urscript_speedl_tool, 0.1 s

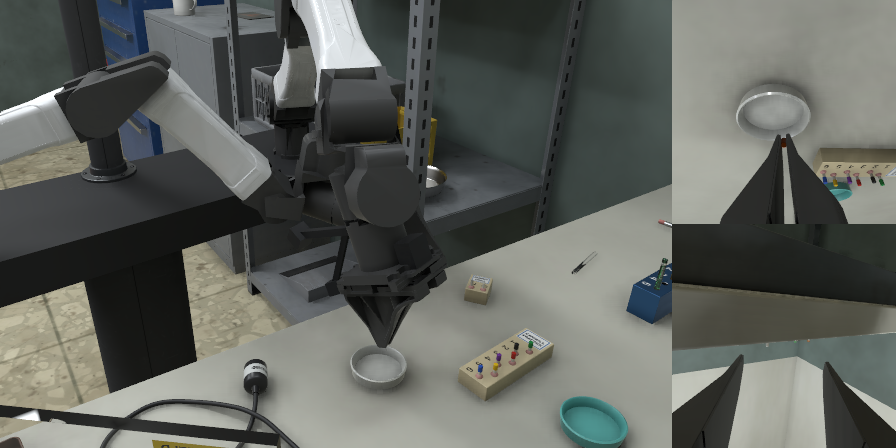R 131 432 710, 91 16 -39, 39 2 92, 64. L 51 416 532, 32 91 -26, 66 -1 76, 4. Camera 461, 0 46 89, 100 0 0

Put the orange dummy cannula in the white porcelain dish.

speedl(in_tool([0.000, 0.000, 0.000, 0.00, 0.00, 0.00]), a=5) # right
rq_move(38) # right
speedl(in_tool([0.003, -0.001, 0.003, 0.00, 0.00, 0.00]), a=5) # left
rq_move(250) # left
